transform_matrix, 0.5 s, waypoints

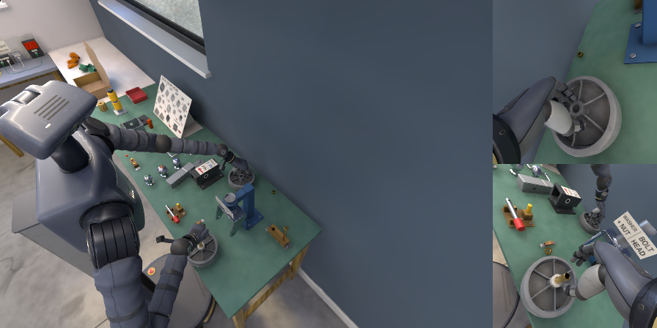R 264 -88 137, 5 6 -100, 71 70 7, 47, tips 15 16 124, 24 77 125, 6 78 126, -10 40 66, -21 39 60. L 637 186 46, 0 0 -100, -81 59 0, 28, tips 15 -17 125, 15 -76 126, 6 -44 74, -10 -40 66, -22 -39 59. Base. Camera 235 -603 1178, 32 57 -76, 86 -50 -2
right matrix: -0.703 0.710 0.048 0.264 0.711 0.701 0.057 -0.088 0.007 0.074 -0.997 0.137; gripper: 0.047; thumb: 0.015 0.016 0.124; index: 0.024 0.077 0.125; middle: 0.006 0.078 0.126; ring: -0.010 0.040 0.066; little: -0.021 0.039 0.060
left matrix: -0.593 -0.806 -0.001 0.637 -0.806 0.593 0.000 0.186 0.001 0.001 -1.000 0.046; gripper: 0.028; thumb: 0.015 -0.017 0.125; index: 0.015 -0.076 0.126; middle: 0.006 -0.044 0.074; ring: -0.010 -0.040 0.066; little: -0.022 -0.039 0.059
base: 0.000 0.000 0.000

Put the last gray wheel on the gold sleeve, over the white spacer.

right matrix: -0.703 0.710 0.048 0.264 0.711 0.701 0.057 -0.087 0.007 0.074 -0.997 0.137; gripper: 0.046; thumb: 0.015 0.015 0.124; index: 0.024 0.078 0.125; middle: 0.006 0.077 0.126
left matrix: -0.592 -0.806 -0.001 0.637 -0.806 0.592 0.001 0.186 0.000 0.002 -1.000 0.045; gripper: 0.015; thumb: 0.015 -0.026 0.125; index: 0.016 -0.066 0.126; ring: -0.010 -0.040 0.067; little: -0.021 -0.039 0.059
